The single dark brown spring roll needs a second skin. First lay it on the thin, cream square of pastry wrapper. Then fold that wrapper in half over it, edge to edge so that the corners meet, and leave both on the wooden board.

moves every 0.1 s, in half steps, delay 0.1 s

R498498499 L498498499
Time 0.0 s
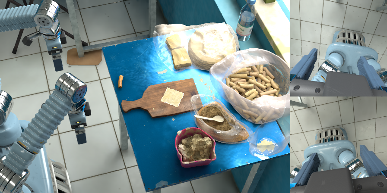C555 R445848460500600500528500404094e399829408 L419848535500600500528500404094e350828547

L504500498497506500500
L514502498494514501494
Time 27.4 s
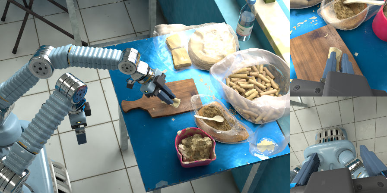C555 R446848460500600500528500404094e399828408 L526874507567571478462507408015e408847531

L499500502
L499502504
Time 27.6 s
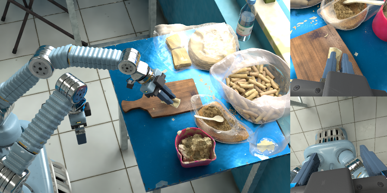C555 R446848460500600500528500404094e399828408 L526874507567571478462507408015e408847531

hold
L499498504
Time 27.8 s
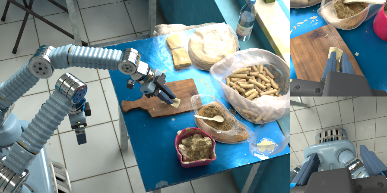C555 R446848460500600500528500404094e399828408 L526874508567570478462507408015e408847531

L501498508
L503498512
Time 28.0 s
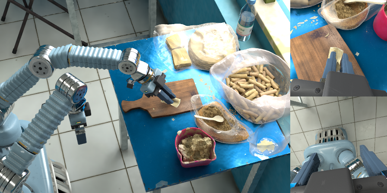C555 R446848460500600500528500404094e399828408 L526874509567570478462507408015e408847532

L505498514
L503498512
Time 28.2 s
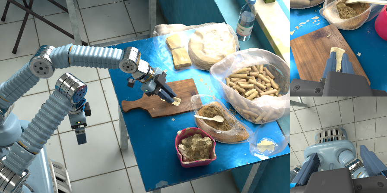C555 R446848460500600500528500404094e399828408 L527874510567570478462507408015e409848532

L501498508
hold
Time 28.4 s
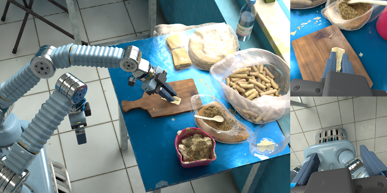C555 R446848460500600500528500404094e399828408 L527874511567570478462507408015e409848532

hold
hold
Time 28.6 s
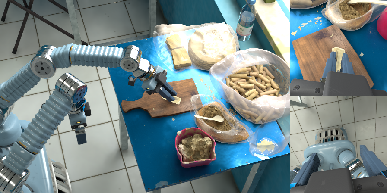C555 R446848460500600500528500404094e399828408 L527874511567570478462507408015e409848532

L498500499514500495500
L498502499528500489500
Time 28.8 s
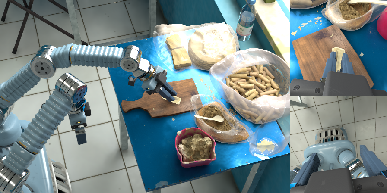C555 R446848460500600500528500404094e399828408 L527874511568570478462508408015e409848532

L498504499536500485500
L497504500536500485500
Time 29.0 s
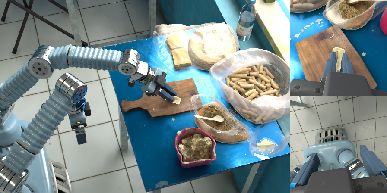C555 R445848460500600500528500404094e399828408 L527874511571569486462521410015e408847531

L499504502536500485500
L499504502536500485500
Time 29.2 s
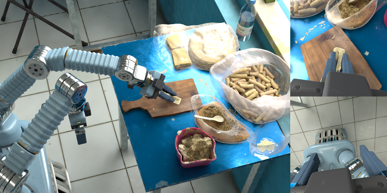C555 R445848460499600500528500404094e399828408 L527875511575566495464534413015e405844528

L499506502538500486500
L499504502534500488500
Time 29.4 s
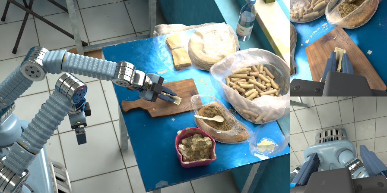C555 R446848460499600500528500404094e399829408 L527875511579561505467550420015e402841523

L498502499522500491500
hold
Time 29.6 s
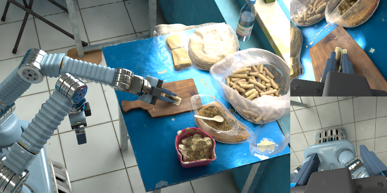C555 R446848460499600500528500404094e399829408 L527876511581557510468558425015e401841520

hold
hold
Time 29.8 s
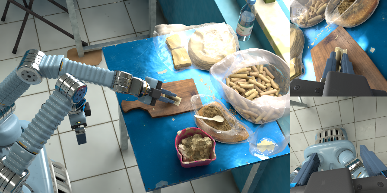C555 R446848460500600500528500404094e399829408 L527876511582557511469559425015e401840520

hold
L498494499
L497490498499500502506
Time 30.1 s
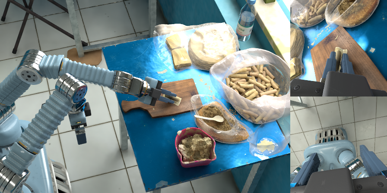C555 R446848460500600500528500404094e399829408 L527876511581557511469559425015e401840520

L495484494489500504500
L493478490481500508500
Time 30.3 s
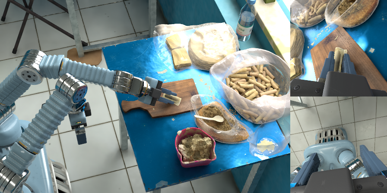C555 R446849460499600500528500404094e399829408 L527875511581558510468558425021e401841520

L493484492484500505500
L496492495493500502500
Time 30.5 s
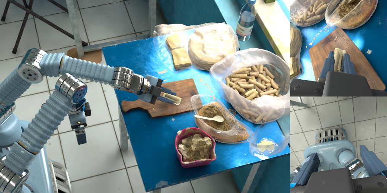C555 R446848460500600500528500404094e399828408 L527873510579561506467550420021e402841522

hold
hold
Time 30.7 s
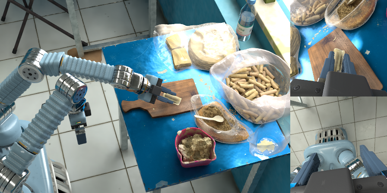C555 R446848460500600500528500404094e399829408 L527873509579561505467550420021e402841522

hold
L489478502500500500503
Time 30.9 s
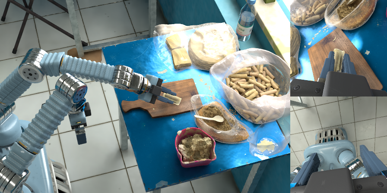C555 R446848460500600500528500404094e399828408 L527873509579561505467550420021e402841522

L476460505500500500511
L454452515
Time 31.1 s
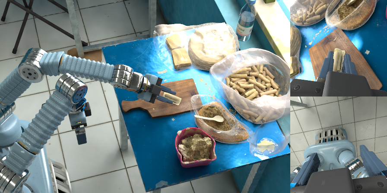C555 R446848460499600500528500404094e399829408 L525871510579561506467550420031e401841522

L438460526500500500508
L430464533
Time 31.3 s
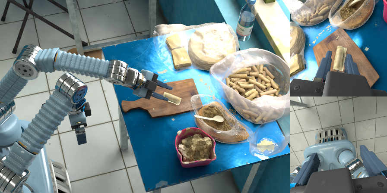C555 R446848460499600500528500404094e399828408 L521866511579561505467550420039e398838523

L434470531500500500504
L446476525
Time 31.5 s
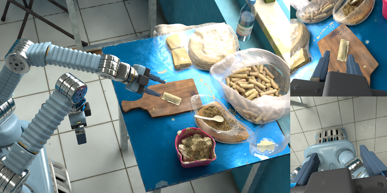C555 R445848460499600500528500404094e399828408 L514863515579561505467550420044e391834527

L461482518
L478490509
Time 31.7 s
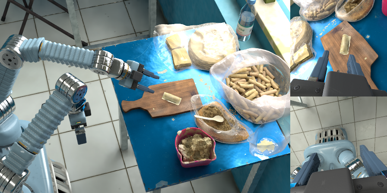C555 R445848460499600500528500404094e399829408 L509861517579561505467550420044e385832530

hold
hold
